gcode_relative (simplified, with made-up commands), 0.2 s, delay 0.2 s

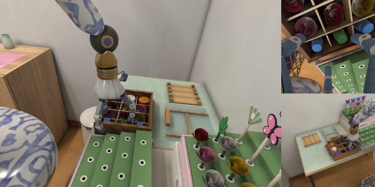R 326 250 868, 9 -11 -99, 63 -76 15, 99, tips 0 -58 147, 50 29 147, -50 28 147. Base. Camera 428 -154 1247, -3 83 -55, 99 9 8

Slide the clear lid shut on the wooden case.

G91 G1 X0.0 Y0.4 Z8.9 A0.0 B0.0 C0.0 S99.9
